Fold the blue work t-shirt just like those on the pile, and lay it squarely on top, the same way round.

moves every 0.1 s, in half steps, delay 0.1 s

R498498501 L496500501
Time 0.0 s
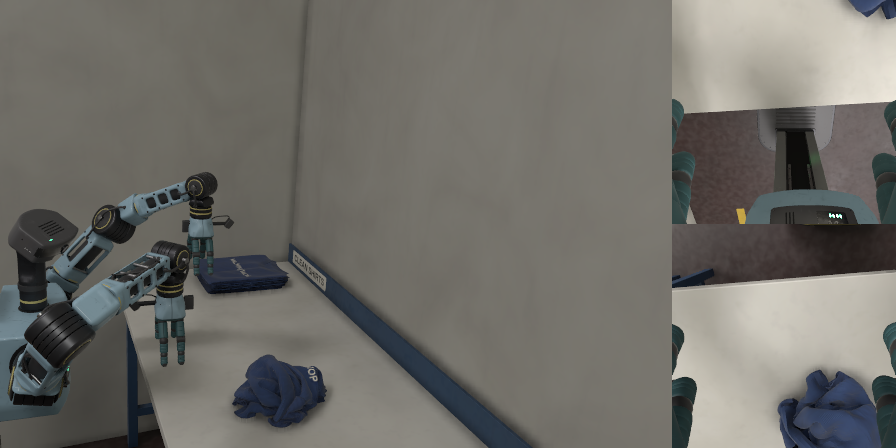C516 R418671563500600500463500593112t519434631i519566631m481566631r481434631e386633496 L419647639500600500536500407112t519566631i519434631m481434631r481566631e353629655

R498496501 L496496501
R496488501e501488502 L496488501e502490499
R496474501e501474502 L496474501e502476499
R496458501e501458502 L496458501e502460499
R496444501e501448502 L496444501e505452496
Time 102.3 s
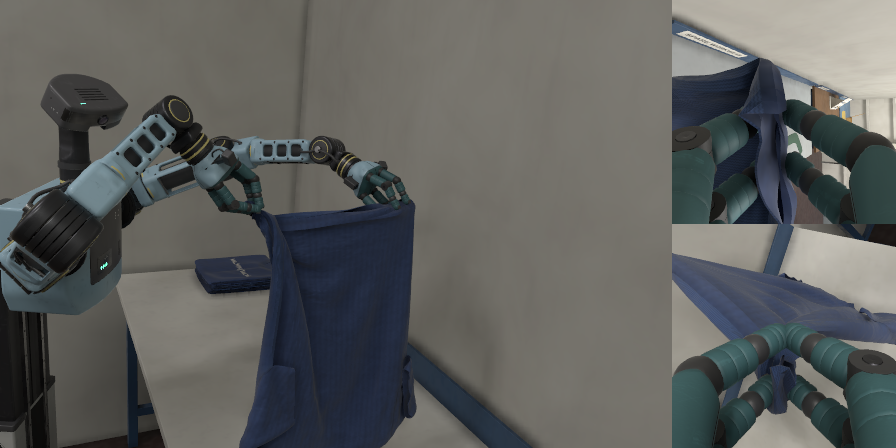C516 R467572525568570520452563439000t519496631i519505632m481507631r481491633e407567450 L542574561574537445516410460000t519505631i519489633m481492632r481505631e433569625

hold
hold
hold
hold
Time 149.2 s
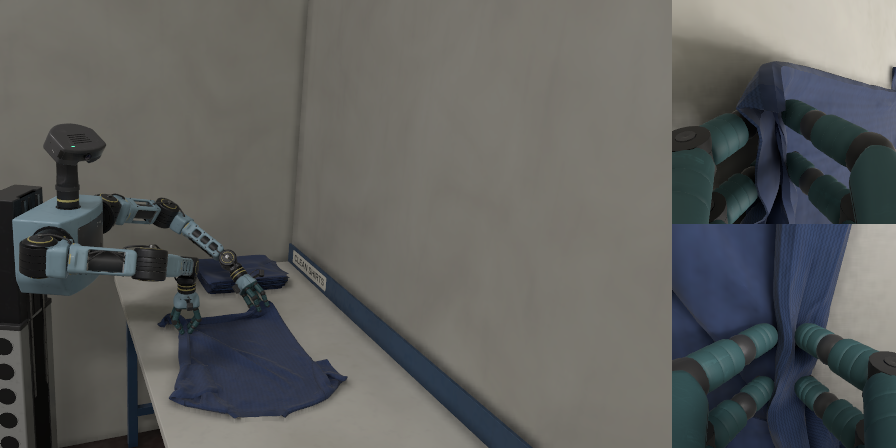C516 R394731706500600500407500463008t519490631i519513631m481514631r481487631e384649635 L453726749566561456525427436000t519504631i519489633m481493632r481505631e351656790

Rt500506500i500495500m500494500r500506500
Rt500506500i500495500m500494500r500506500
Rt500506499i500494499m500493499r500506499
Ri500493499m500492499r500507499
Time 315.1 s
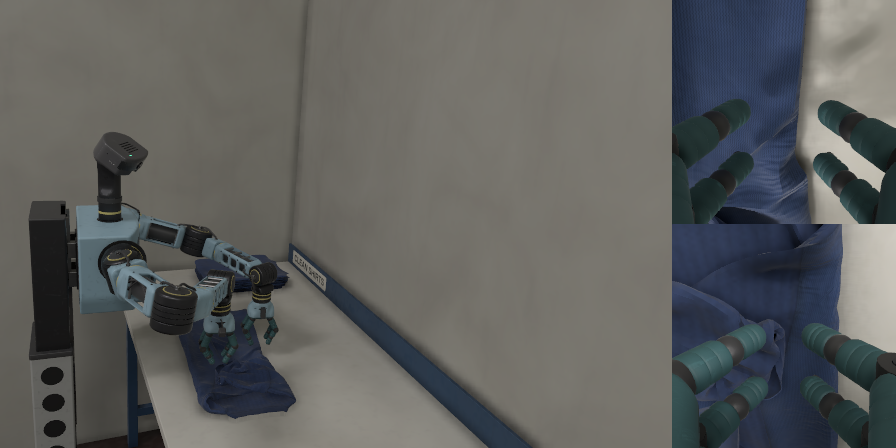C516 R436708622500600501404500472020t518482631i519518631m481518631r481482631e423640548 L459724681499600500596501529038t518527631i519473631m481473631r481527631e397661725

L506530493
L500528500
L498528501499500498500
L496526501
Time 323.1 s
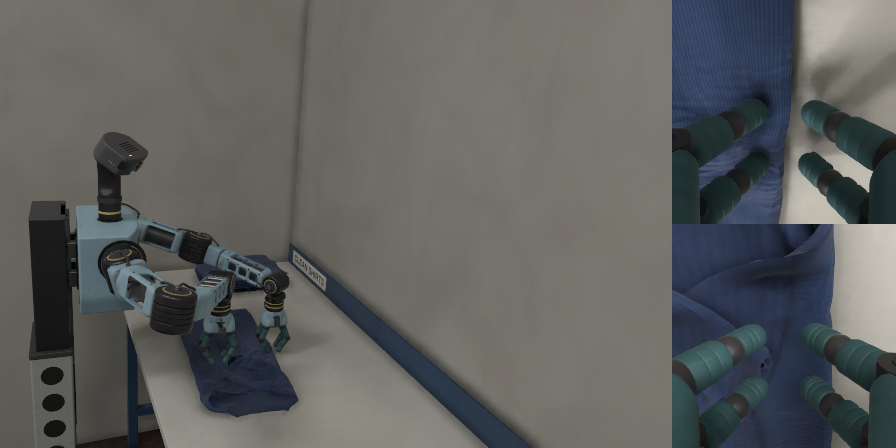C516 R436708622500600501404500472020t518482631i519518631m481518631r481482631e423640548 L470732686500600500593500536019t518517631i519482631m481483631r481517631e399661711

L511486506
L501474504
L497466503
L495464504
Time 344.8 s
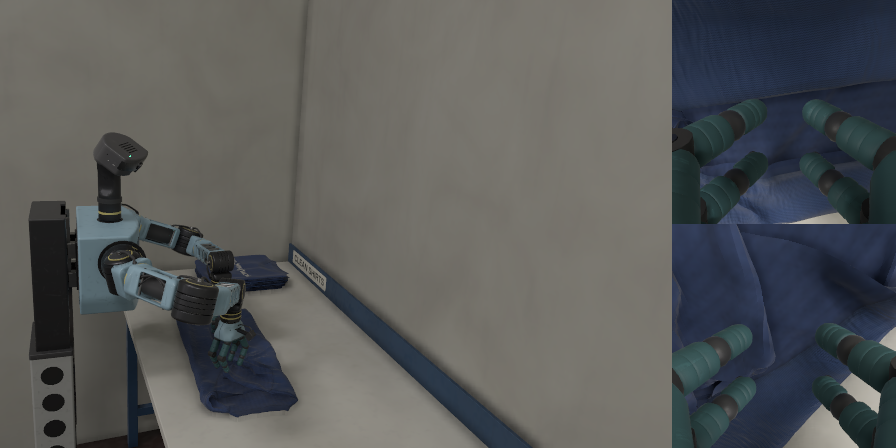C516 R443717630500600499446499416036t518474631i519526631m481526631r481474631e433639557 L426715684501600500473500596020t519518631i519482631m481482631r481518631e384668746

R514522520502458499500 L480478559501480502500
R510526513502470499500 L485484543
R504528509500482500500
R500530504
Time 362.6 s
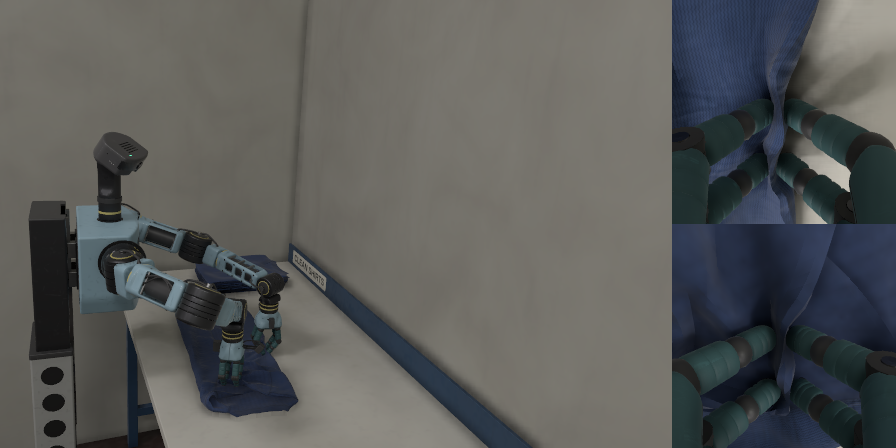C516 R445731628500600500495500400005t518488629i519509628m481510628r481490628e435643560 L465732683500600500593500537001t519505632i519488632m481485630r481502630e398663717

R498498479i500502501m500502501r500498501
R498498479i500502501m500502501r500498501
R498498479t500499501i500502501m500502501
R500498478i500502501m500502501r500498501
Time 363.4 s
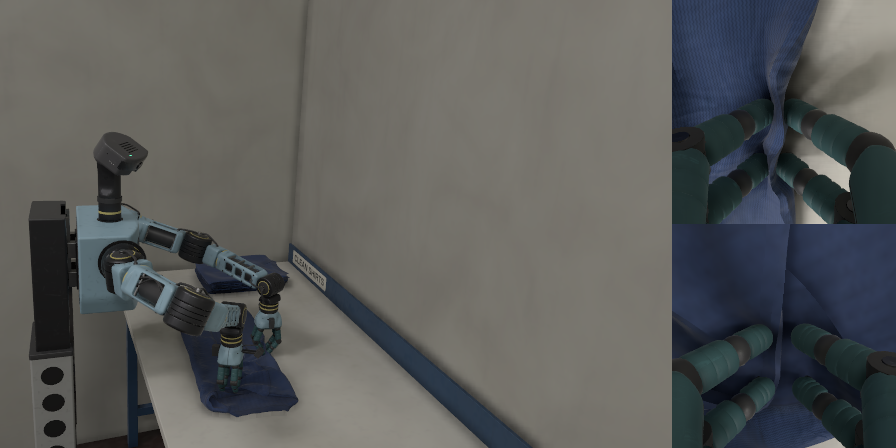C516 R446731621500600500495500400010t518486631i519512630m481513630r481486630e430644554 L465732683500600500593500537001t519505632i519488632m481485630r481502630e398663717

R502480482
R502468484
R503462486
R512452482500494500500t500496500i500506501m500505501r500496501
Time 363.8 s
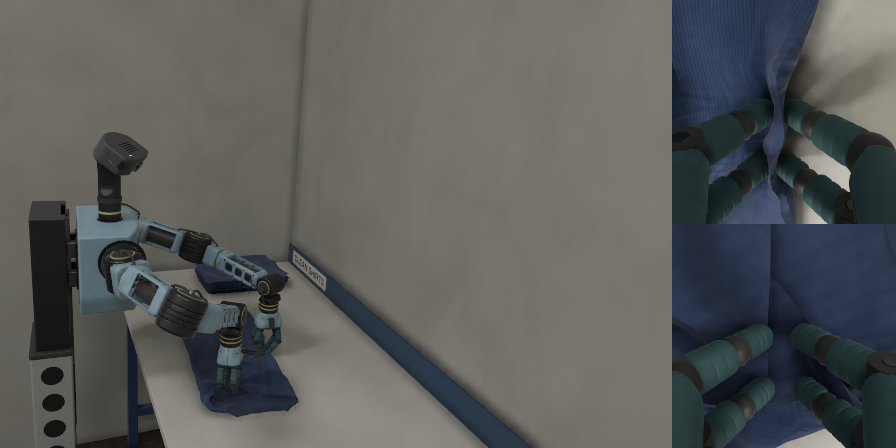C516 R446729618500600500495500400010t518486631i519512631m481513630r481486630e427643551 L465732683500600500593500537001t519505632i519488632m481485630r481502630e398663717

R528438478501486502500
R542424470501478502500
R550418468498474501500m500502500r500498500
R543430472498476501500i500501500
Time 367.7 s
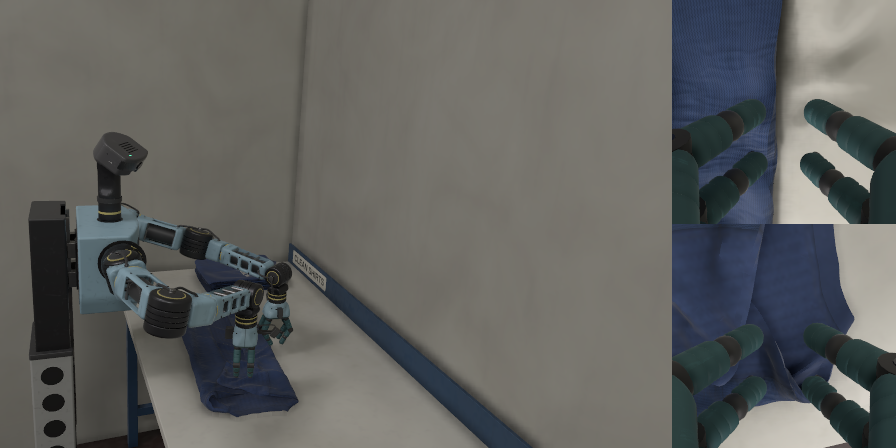C516 R457711613499600500510500401027t518478631i519521631m481521631r481479631e421641546 L470724685500600500592500539026t519521631i519479631m481480631r481520631e399658712

R548506589500522500500 L448488510498464501500
R551504590501522497500 L445486509498464501500
R550504588501522497500 L446484506500464500500
R550504588501522497500 L446484506500464500500
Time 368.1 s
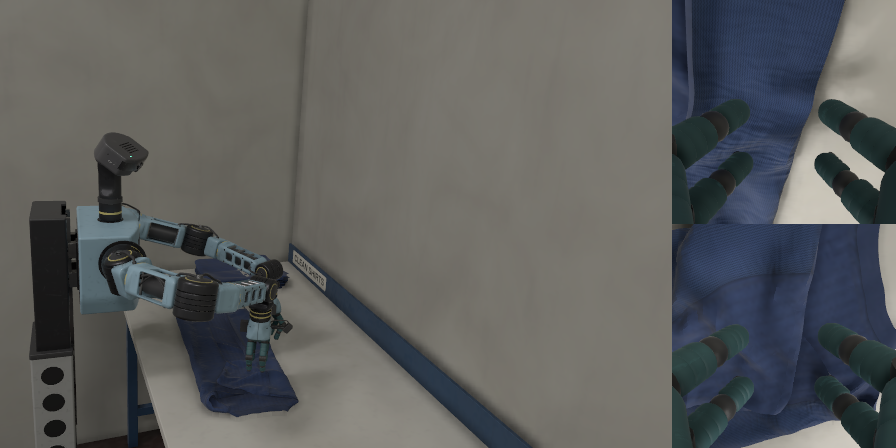C516 R465712626499600500498500400039t518472631i519528631m481528631r481472631e433637558 L463722687501600500583499556039t519528631i519472631m481472631r481528631e397659725

R549506590501522497500 L447486508501462502500
R549504592501522497500 L447486508499462503500
R549506592501522497500 L449486507499462503500
R551504590501522497500 L449486507498464501500
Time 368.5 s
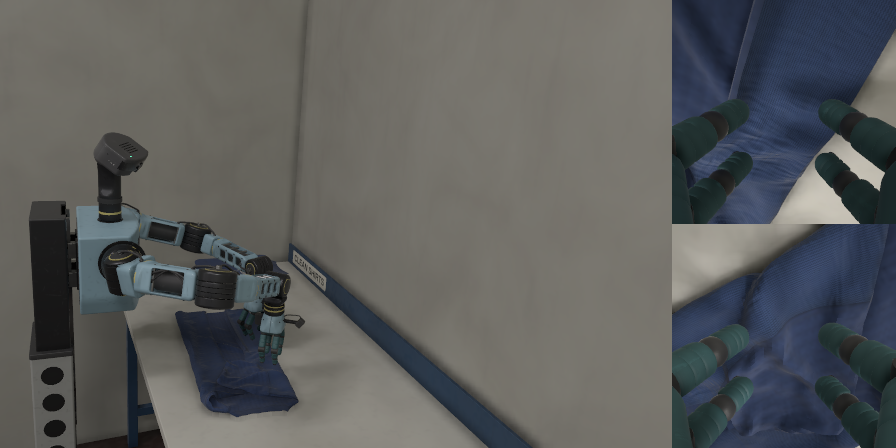C516 R473713640499600500486499401039t518472631i519528631m481528631r481472631e442636572 L455720688501600500570499572039t519528631i519472631m481472631r481528631e394660734

R551506590501522497500 L449486507498464501500
R551506590501522497500 L447486508498464501500
R551506590501522497500 L447486508501462502500
R549506590501524497500 L447486508501462502500
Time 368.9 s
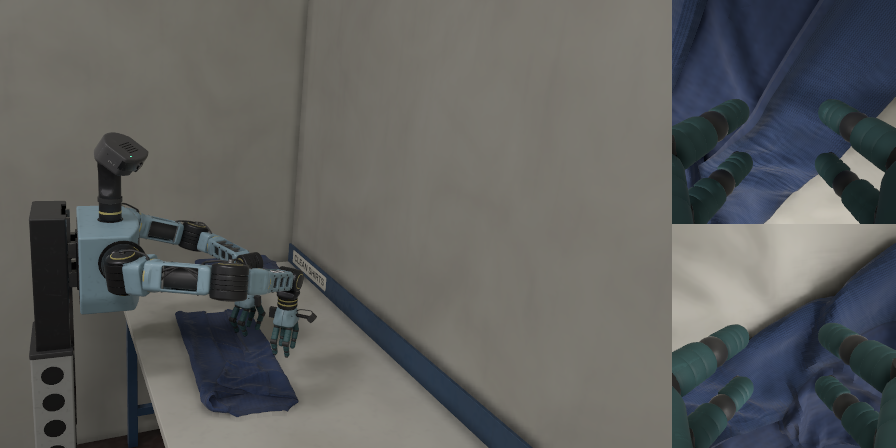C516 R482714655499600499474499403039t518472631i519528631m481528631r481472631e447638588 L447718689501600500554500584039t519528631i519472631m481472631r481528631e391661740

R546504585501522497500 L451486506501464502500
R533502562501516497500 L465490505498474501500
L479494502
hold
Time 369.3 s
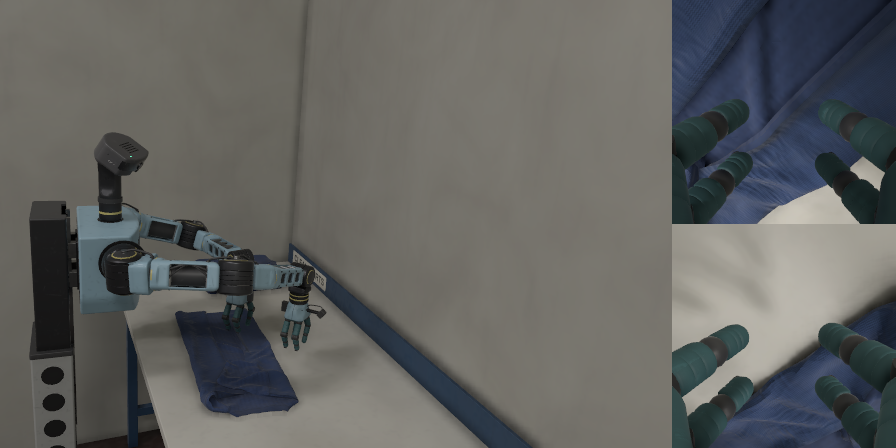C516 R489715667499600499464499407039t518472631i519528631m481528631r481472631e448641604 L440716690501600500538500592039t519528631i519472631m481472631r481528631e387662745

hold
hold
hold
hold
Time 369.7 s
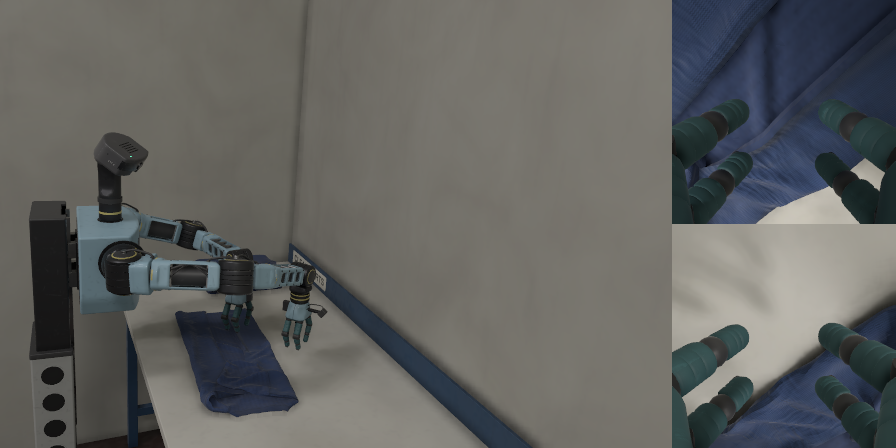C516 R489715668500600500463500407039t518472631i519528631m481528631r481472631e448642606 L440716690501600499537500593039t519528631i519472631m481472631r481528631e387662746

hold
B500500506
B499499516
B498497529
B498496540
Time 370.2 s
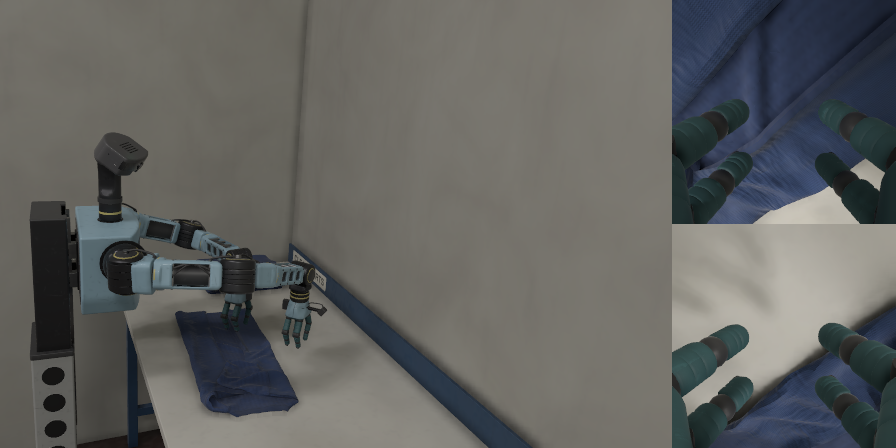C516 R489715672500600500466500406039t518472631i519528631m481528631r481472631e449642608 L438716692501600499534500594039t519528631i519472631m481472631r481528631e385662747

B498496551
B497496559
B497495567
B497494573
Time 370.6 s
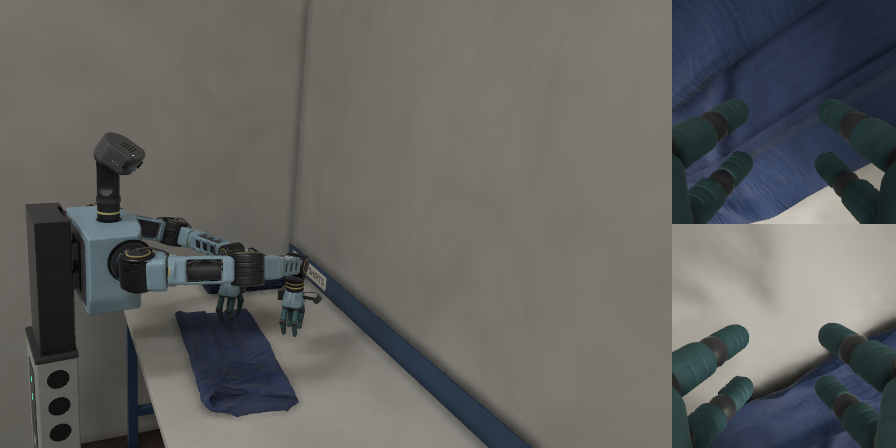C516 R483715693500600500481500402039t518472631i519528631m481528631r481472631e453642622 L430716705501600500519500598039t519528631i519472631m481472631r481528631e370662750

B496494577
B496494579
B496493580
B497493578
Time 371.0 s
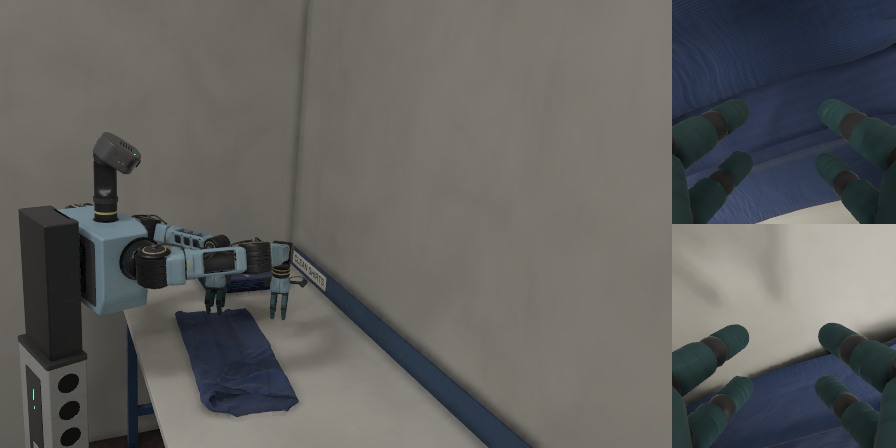C516 R468715721500600500504500400039t518472631i519528631m481528631r481472631e455642644 L414716721501600500496500600039t519528631i519472631m481472631r481528631e346662751

B497494575
R499500498 B497495569
B497495562
B497496553
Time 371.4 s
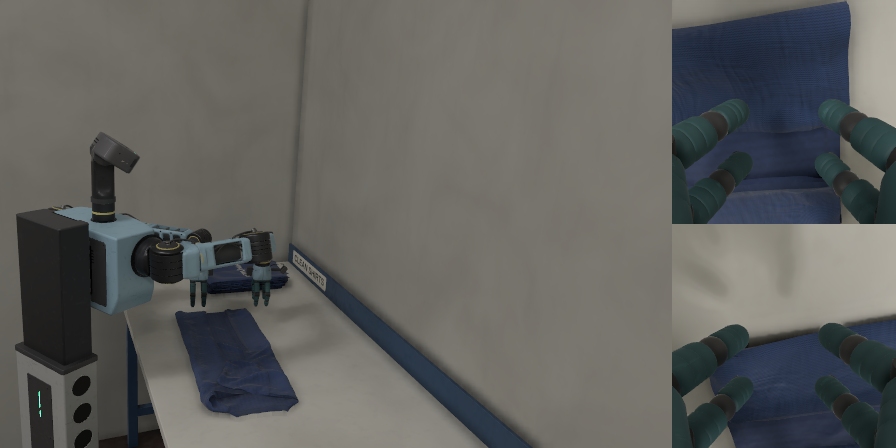C516 R450715744500600500525500403039t518472631i519528631m481528631r481472631e453642667 L397716732501600500475500597039t519528631i519472631m481472631r481528631e323662747

B498497543
B498497532
L497500499501500502500 B499498521
L499500498
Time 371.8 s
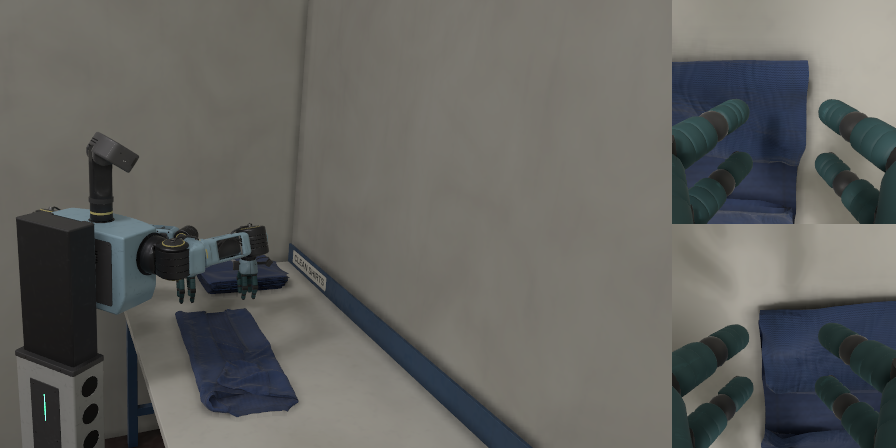C516 R437715755500600500536500407039t518472631i519528631m481528631r481472631e449642680 L386716737501600500464500593039t519528631i519472631m481472631r481528631e310662742

L499498498
hold
hold
hold
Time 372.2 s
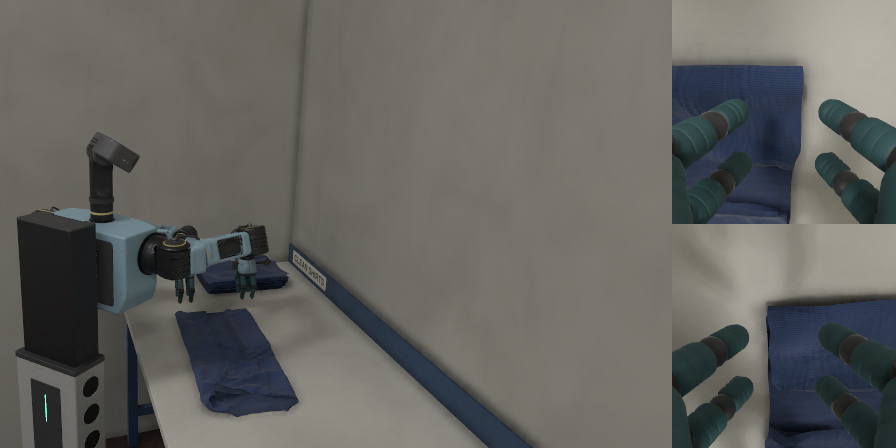C516 R437716755500600500537500407039t518472631i519528631m481528631r481472631e449642682 L385716737500600500463500593039t519528631i519472631m481472631r481528631e309662742

R492514497497500499500 L500514500497500499500
R487530494492500497500 L501530502492500497500
R483542494490500495500 L503542503490500495500
R481546495490500495500 L503546503488500496500
R481548495490502495500 L503548503490500495500
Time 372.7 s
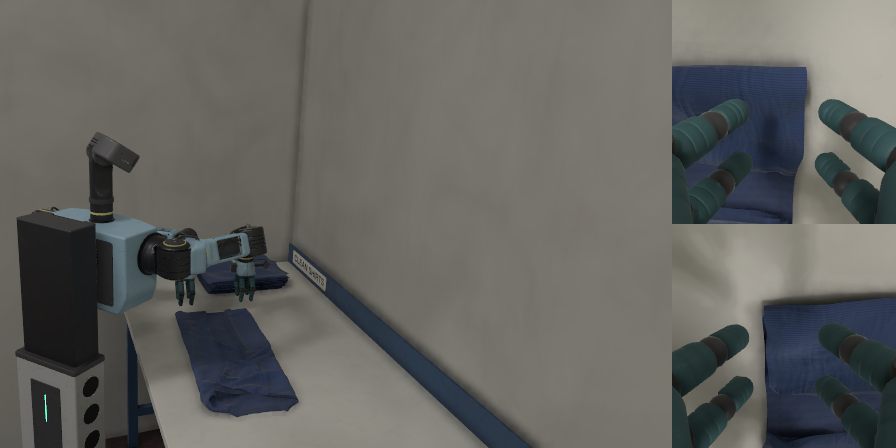C516 R435719755501600497537497407039t518472631i519528631m481528631r481472631e447644683 L386719737501600497463503593039t519528631i519472631m481472631r481528631e309664741

R482546492490500495500 L503546501490500495500
R486540493492500497500 L503540501
R491532495 L500532500
R497526497 L499526498
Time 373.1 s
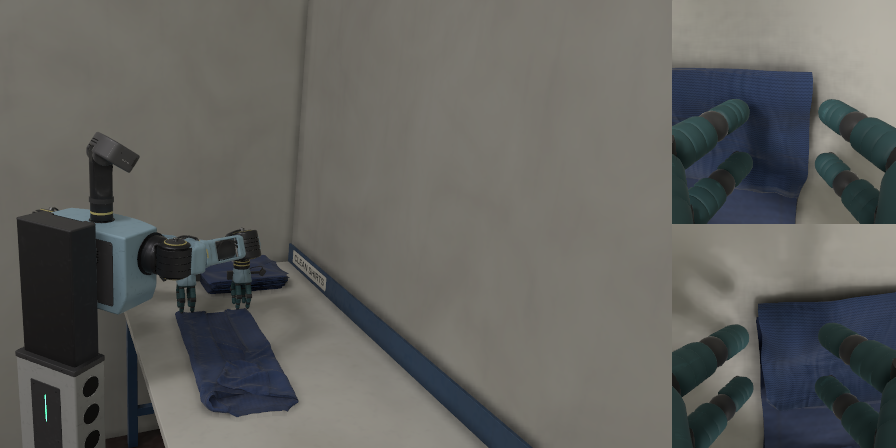C516 R433727754503600491537490407039t518472631i519528631m481528631r481472631e442648687 L387727738503600491463509593039t519528631i519472631m481472631r481528631e309667740

R499522498 L497522499499500498500
R499522498 L497522499
R497520499 L497520499
R497514499 L497514499
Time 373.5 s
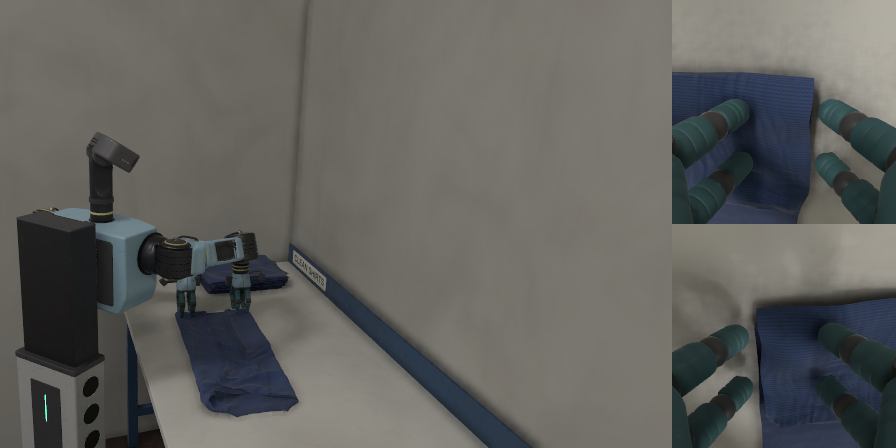C516 R433731754504599490537490408039t518472631i519528631m481528631r481472631e441650687 L387731738504599490463510592039t519528631i519472631m481472631r481528631e308669739

hold
L499502498
Lt500501500
hold
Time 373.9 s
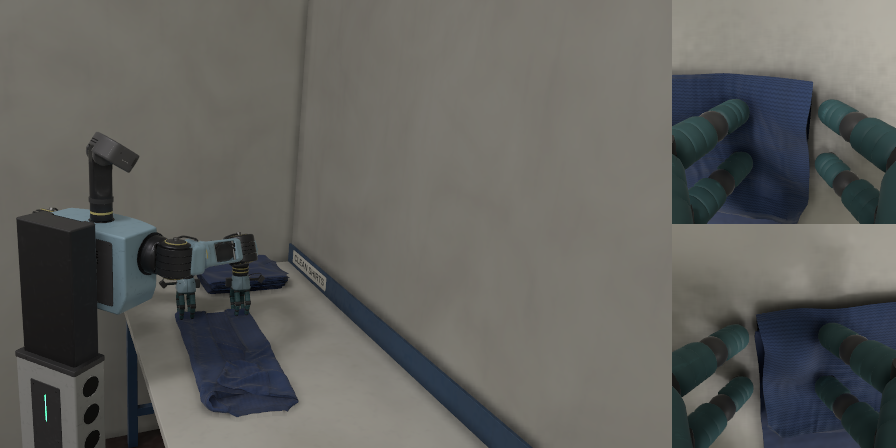C516 R432733754504599490537490408040t518472631i519528631m481528631r481472631e440651688 L387733738504599490463510592039t519528631i519472631m481472631r481528631e308670739

hold
R502500493t500505500i500494500m500495500r500505500 L500502496t500495500i500505500m500505500r500495500
R502500488 L503502490
R504500488t500505500m500495500 L504502488i500505500m500505500
R503500486t500505500i500494500m500495500r500505500 L503502486t500495500i500505500m500505500r500496500
R504500488t500505500i500494500m500495500r500505500 L504500488t500495500i500505500m500505500r500496500
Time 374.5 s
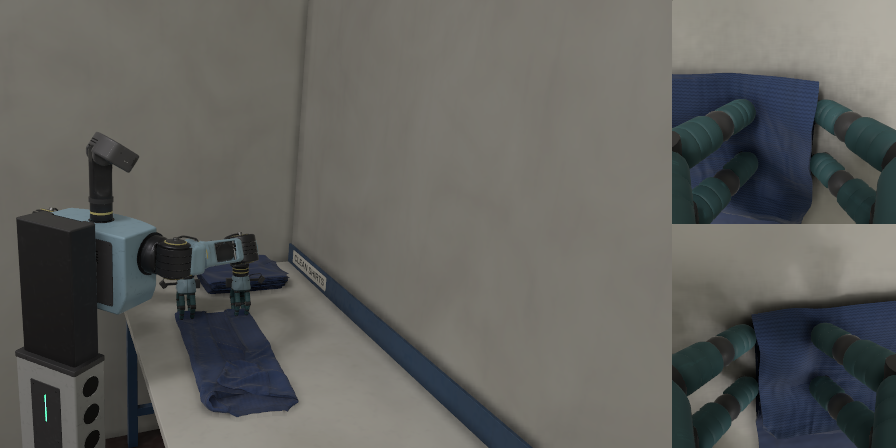C516 R433733753504599491537490407030t518477631i519523631m481524631r481476631e441651687 L387733737504599491463510592031t519523631i519476631m481476631r481524631e309670739

R502500488t500505500i500494500m500495500r500505500 L504500488t500495500i500505500m500505500r500496500
R503500490t500505500i500494500m500495500r500505500 L502500488t500495500i500505500m500505500r500496500
R503498490t500505500i500494500m500495500r500505500 L502500488t500495500i500505500m500505500r500496500
R501498491t500505500i500494500m500495500r500505500 L501500491t500495500i500505500m500505500r500496500
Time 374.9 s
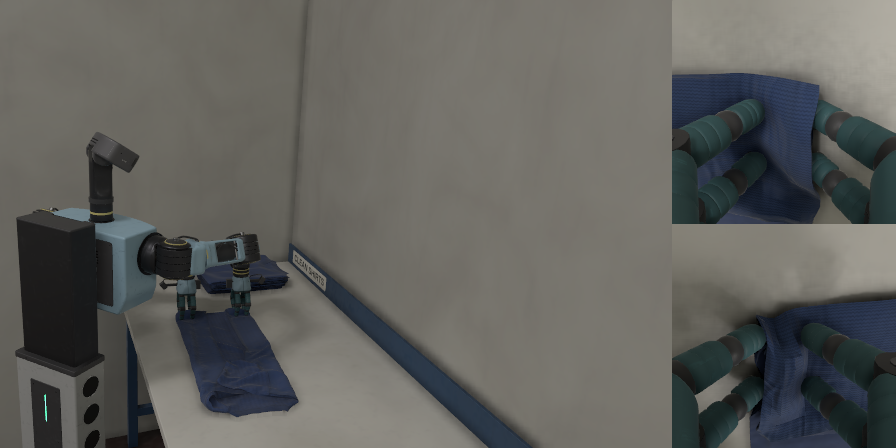C516 R433733752504599490537490408018t518483631i519517631m481518631r481481631e443651686 L388733735504599490463510592020t519518631i519482631m481482631r481520631e309670739

R501500491t500505500i500494500m500495500r500505500 L502500493t500495500i500505500m500505500r500496500
R502500493t500505500i500494500m500495500r500505500 L502500493t500495500i500505500m500505500r500495500
R502500493t500505500i500494499m500495500r500505500 Lt500495500i500505500m500505500r500495500
Rt500506500i500493499m500495500r500505500 L500502496t500495500i500505500m500505500r500495500
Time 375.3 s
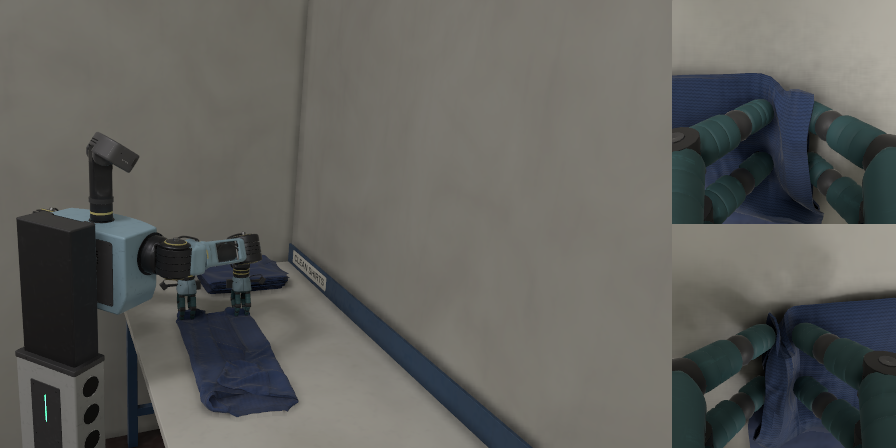C516 R434733750504599490537490407007t518488631i519512632m481513631r481486631e444650685 L388733734504599490463511592009t519512631i519487631m481486631r481517631e310670738

Rt500506500i500493499m500495500r500505500 Lt500494500i500505500m500506500r500495500
Rt500507499m500494499r500506499 Lt500494500i500506500m500506500r500495500
Rt500502499i500498499m500493500r500506500 Lt500493499i500507499m500507499r500494499
Rm500493499r500507499 Lt500498499i500502499m500508499r500494500
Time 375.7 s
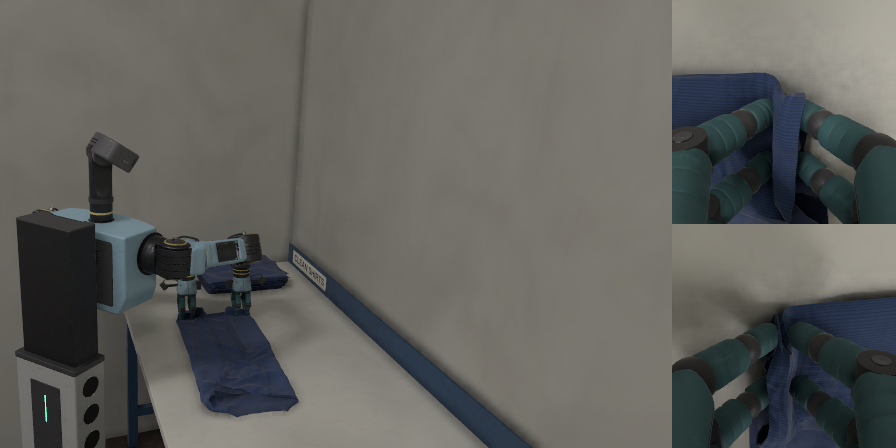C516 R434732750504599490537490407003t518491633i519510633m481510632r481489632e444650685 L388732734504599490463511592004t519509632i519489632m481489632r481513632e310670738

Rm500497498r500507499 Lm500508499r500494499
Rt500504498i500495498m500495497r500504498 Lt500498498m500503498r500493499
Rt500511495i500484493m500483492r500515492 Lm500503498r500492499
Rt500519491i500473485m500472485r500526485 Lt500492497i500510496m500512495r500490496
Rt500523487i500466478m500465478r500533478 Lt500485493i500521489m500524488r500480489
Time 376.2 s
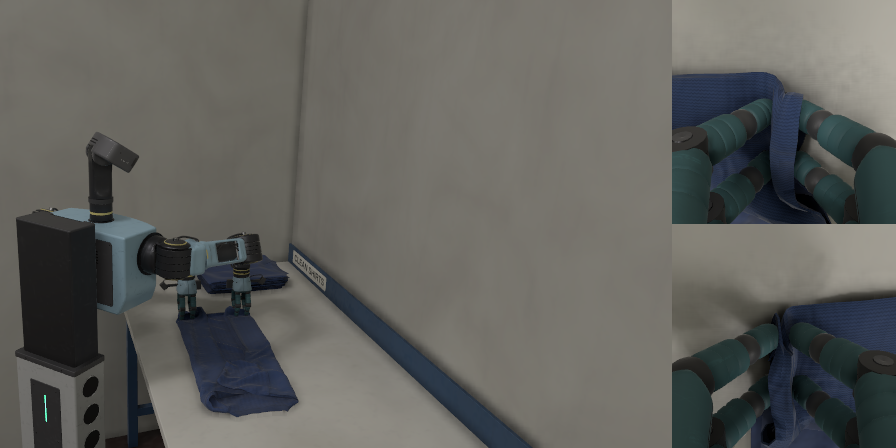C516 R434733750504599490537490408002t518492631i519510632m481510632r481492632e444650685 L388732734504599490464511592004t519508632i519489632m481490632r481509633e310670738

Lt500478488i500531481m500534479r500470480
Lt500477486i500533479m500535477r500468478
Rr500532479 Lt500477487i500532480
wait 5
R499494498 L497494499
R499486498 L497486499
R499478498 L499478498
R499472498 L499474496
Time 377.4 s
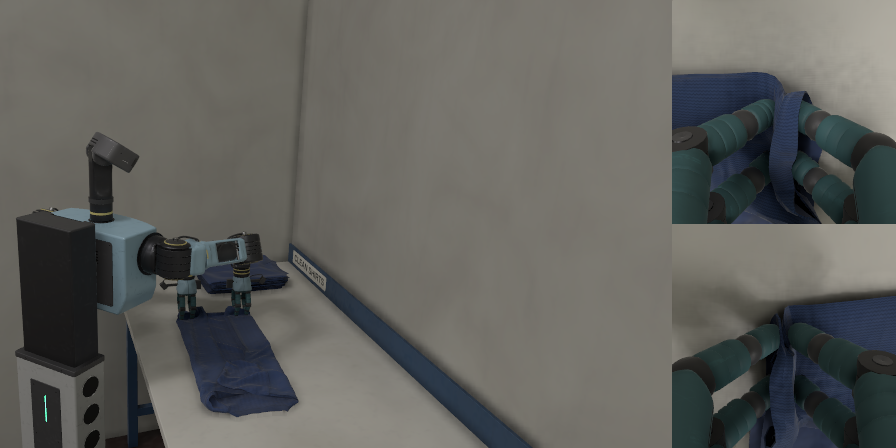C516 R434732750504599490537490408001t518492631i519509632m481509632r481492632e445650685 L388732734504599490463511592001t518507632i519490631m481492632r481509632e310670739

R500468494 L500470494
R502464493 L499468492
R503464490 L501466491
R501464491 L501464491
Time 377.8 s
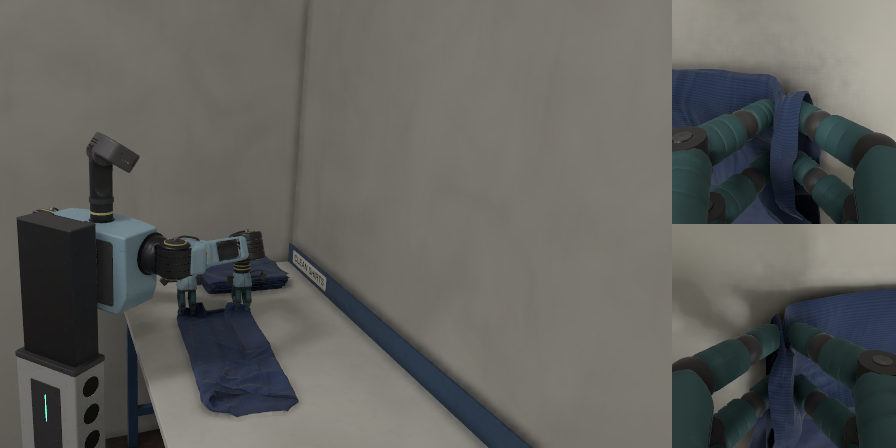C516 R434727750504599491537490408001t518492631i519509632m481509632r481492632e446647684 L389727733504599490463511592001t518507632i519490631m481492632r481509632e310668739

R503464490 L501464491
R503464490 L501464491
R503464490 L501464491
R501464491 L501466491
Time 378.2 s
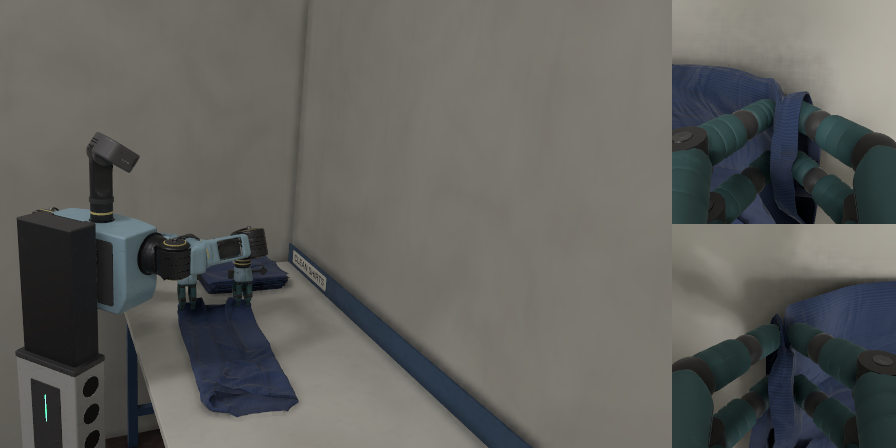C516 R435722748504599491537490408001t518492631i519509632m481509632r481492632e449644682 L389722732504599490463511592001t518507632i519490631m481492632r481509632e310666740

R500474494 L502474493
hold
L499494496
hold
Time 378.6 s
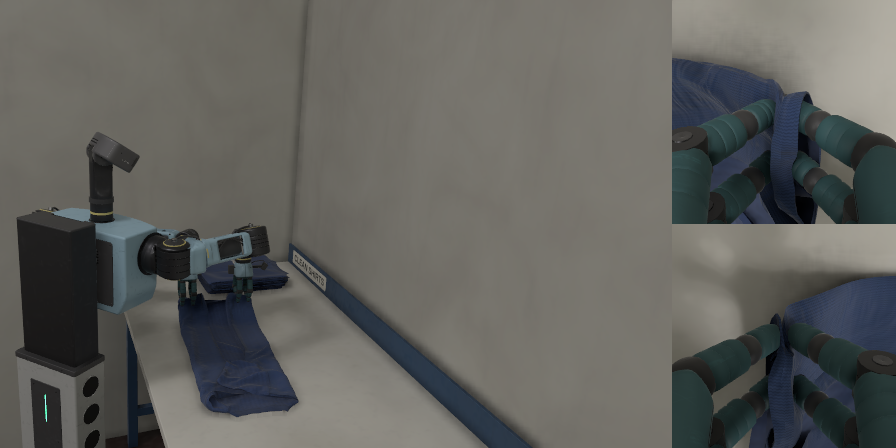C516 R435717748504599491537490408001t518492631i519509632m481509632r481492632e450642681 L389718731504599490463510593001t518507632i519490631m481492632r481509632e311665740

hold
hold
R499498496
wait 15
R503480490 L501480491
R507462480 L503462481
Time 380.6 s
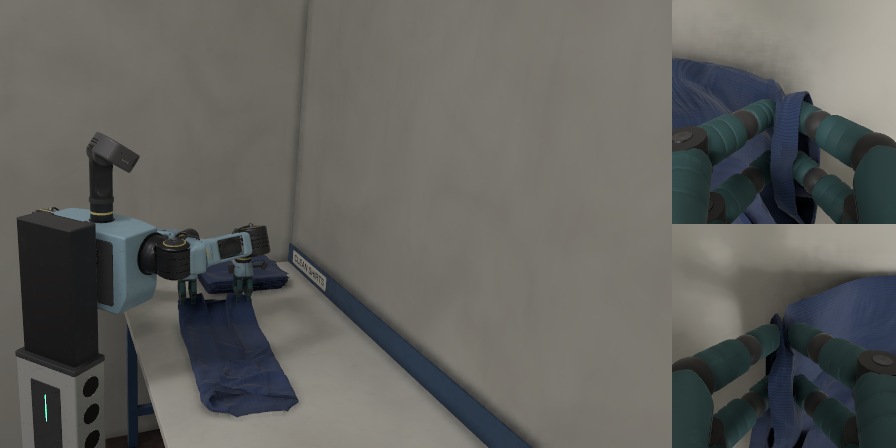C516 R435717747504599490537490408001t518492631i519509632m481509632r481492632e450641681 L389717731504599490463511592001t518507632i519490631m481492632r481509632e311665740

R511446474 L507446474
R512442470 L508442471
R512440470 L508440471
R512440470 L508440471
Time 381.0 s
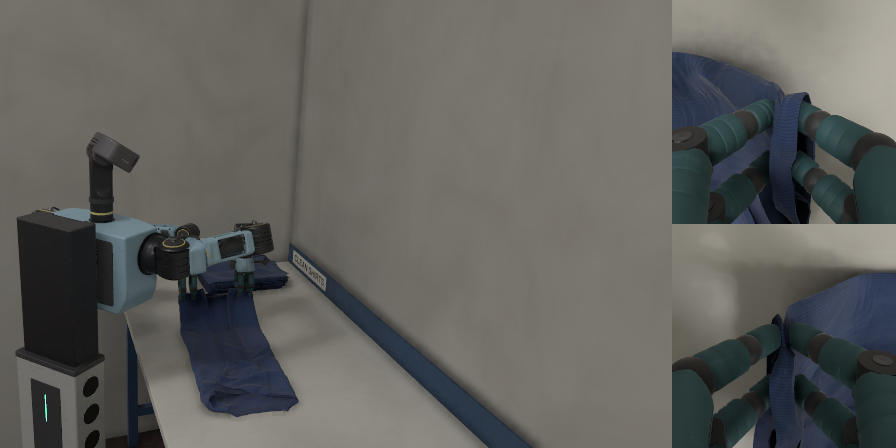C516 R437711744504599491537490408001t518492631i519509632m481509632r481492632e453638677 L390711728504599490463510592001t518507632i519490631m481492632r481509632e312662741

R511442468503500501500 L507444469503500503500
R513446467505500502500e525470460 L508448467508500503500
R514448464508502503500 L509450464510500505500
R515450462510502505500 L509450462510502505500
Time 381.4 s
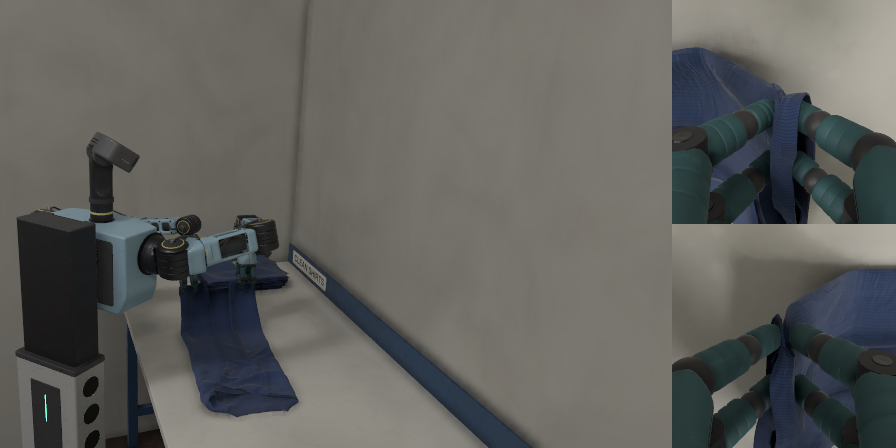C516 R439701740503600492537492407001t518492631i519509632m481509632r481492632e458633671 L392702723503600492463509593001t518507632i519490631m481492632r481509632e316658741

R515450462510500505500 L509452464510500505500e538456493
R514454464510500505500 L508454467510500505500e535446495
R509466473 L505466474508500503500
hold
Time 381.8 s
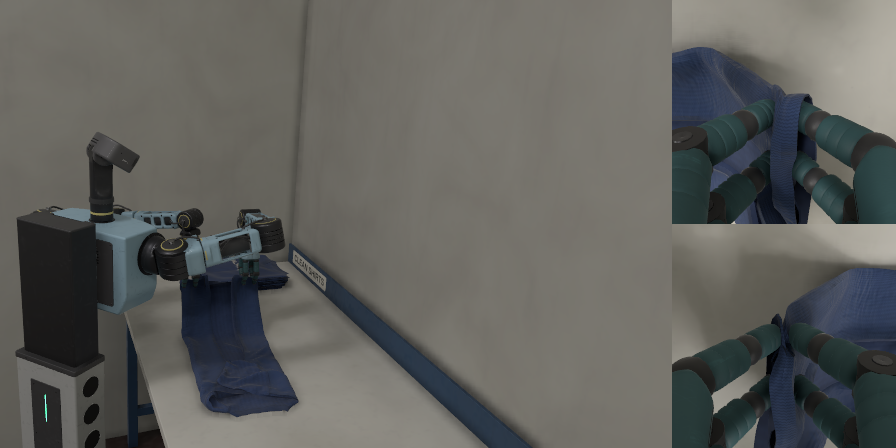C516 R442694734501600498536498407001t518492631i519509632m481509632r481492632e463630662 L394694718501600498464502593001t518507632i519490631m481492632r481509632e321652740

hold
R497496499500500500500
hold
hold
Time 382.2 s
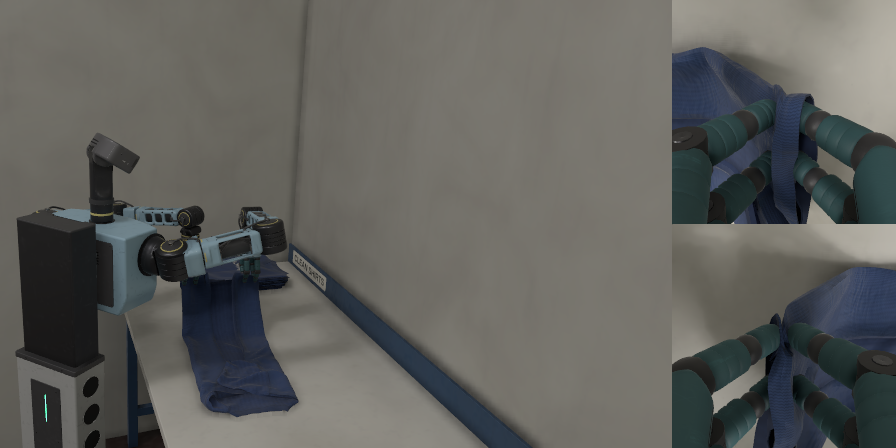C516 R442692732500600500536500407001t518492631i519509632m481509632r481492632e464630659 L394692716500600500464500593001t518507632i519490631m481492632r481509632e323649740

hold
hold
hold
hold
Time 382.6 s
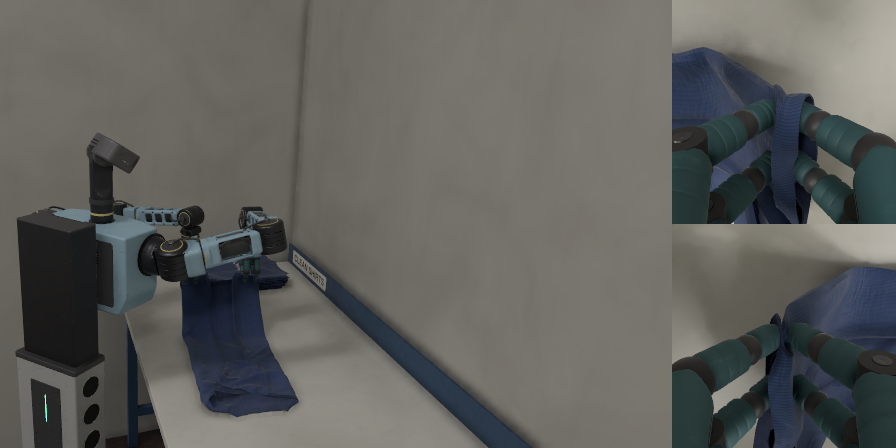C516 R442692732500600500536500407001t518492631i519509632m481509632r481492632e464630659 L394692716500600500464500593001t518507632i519490631m481492632r481509632e323649740

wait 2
B498498500
B493493500
B486486500
B479480500
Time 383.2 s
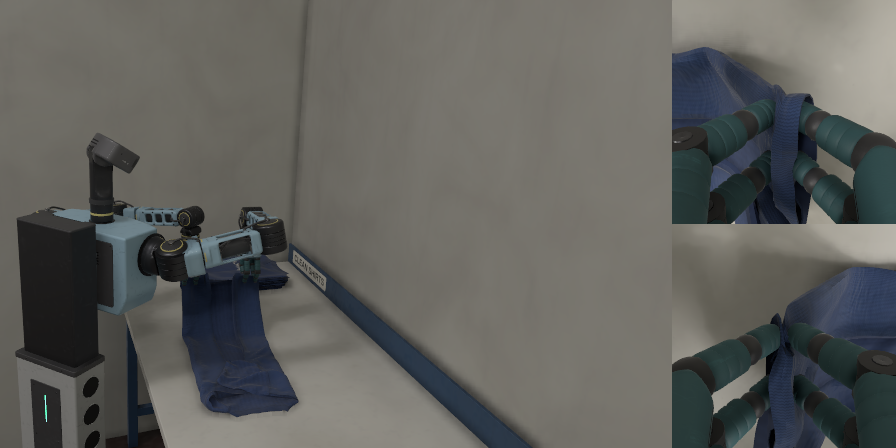C516 R443692731500600499536499407001t518492631i519509632m481509632r481492632e465630657 L395692715500600499464501593001t518507632i519490631m481492632r481509632e323649738

B472473500
B466467500
B462462500
B458458500
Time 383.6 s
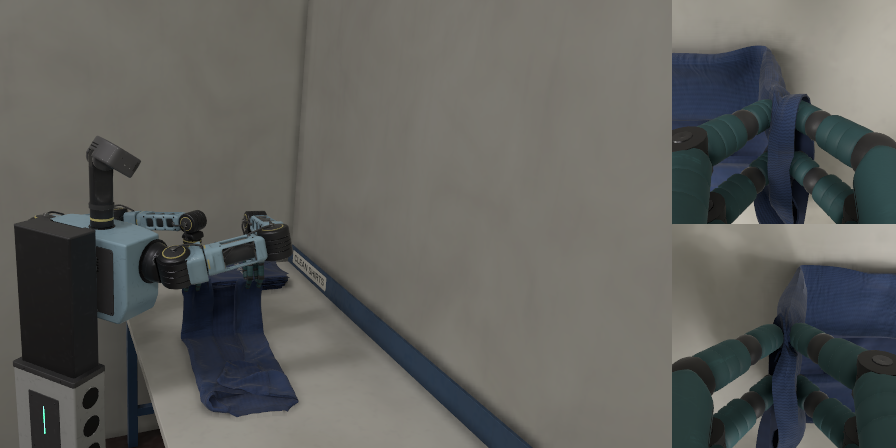C516 R448691716500600500536500407001t518492631i519509632m481509632r481492632e470629643 L400692700500600500464500593001t518507632i519490631m481492632r481509632e329649724

B454455500
B451452500
B450451500
B449451500
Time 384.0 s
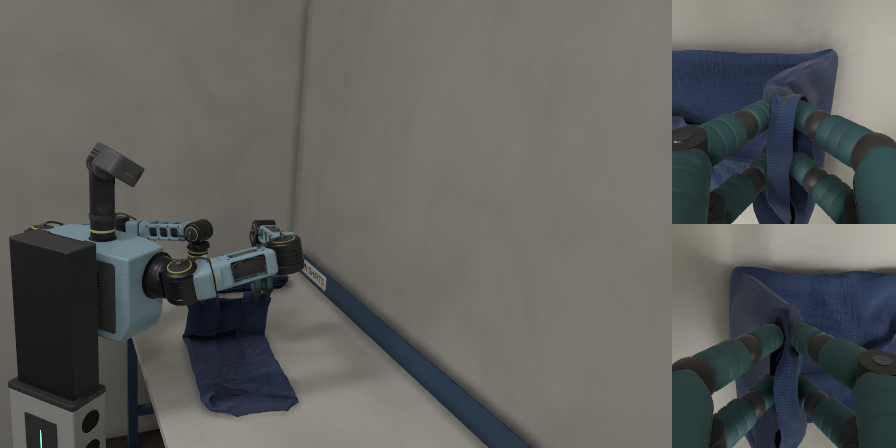C516 R458692691500600500536500407001t518492631i519509632m481509632r481492632e480630618 L410692675500600500464500593001t518507632i519490631m481492632r481509632e338649699

B450451500
B452453500
B455456500
B459460500
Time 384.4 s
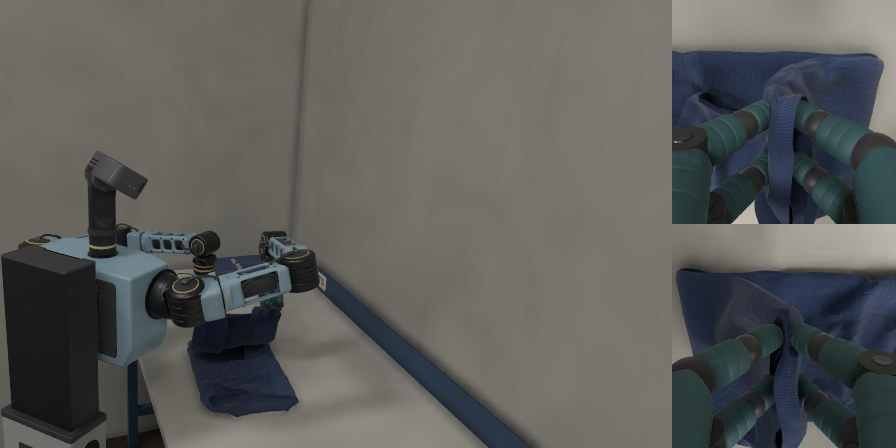C516 R469691663500600500537500407001t518492631i519509632m481509632r481492632e490630591 L421692647500600500464500593001t518507632i519490631m481492632r481509632e349649671

B464464500
B469470500
B475476500
B482482500
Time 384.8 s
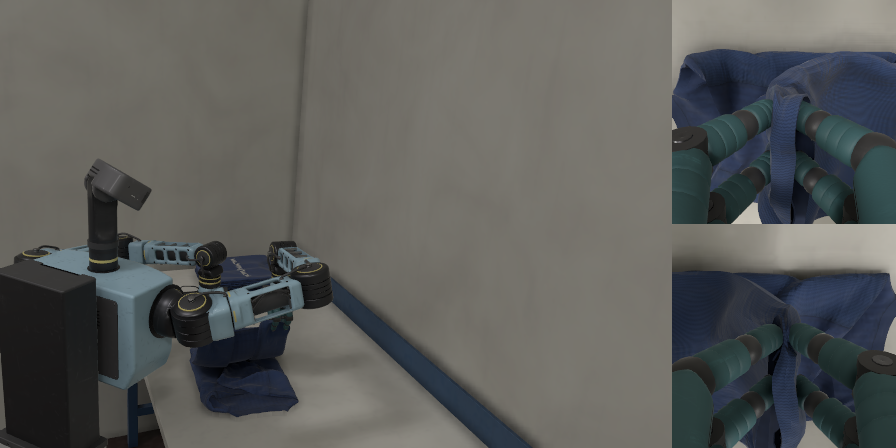C516 R477692643500600500537500407001t518492631i519509632m481509632r481492632e498630570 L429692627500600500464500593001t518507632i519490631m481492632r481509632e357649651

B489489500
hold
hold
B500500500
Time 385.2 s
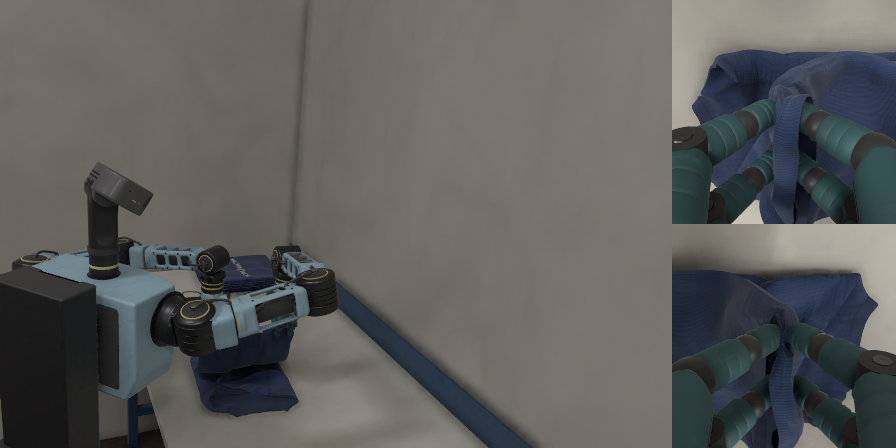C516 R479692636500600500536500407001t518492631i519509632m481509632r481492632e501630563 L432692620500600500464500593001t518507632i519490631m481492632r481509632e359649644

hold
hold
hold
hold
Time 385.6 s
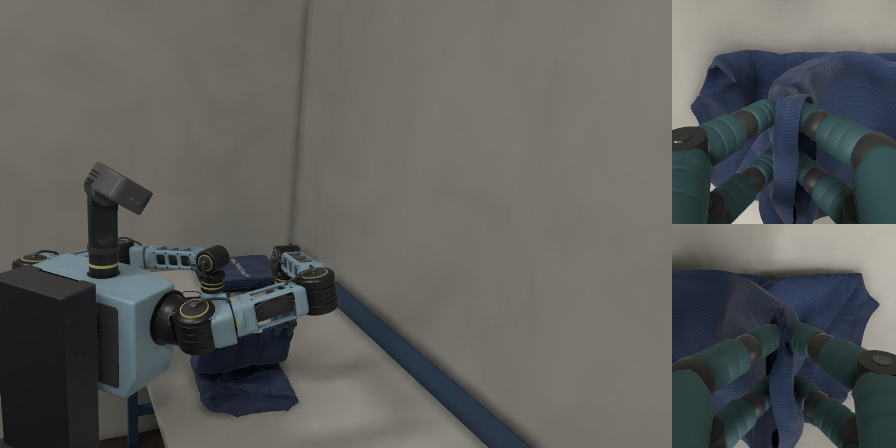C516 R479692636500600500536500407001t518492631i519509632m481509632r481492632e501630563 L431692620500600500464500593001t518507632i519490631m481492632r481509632e360649644

hold
hold
hold
hold
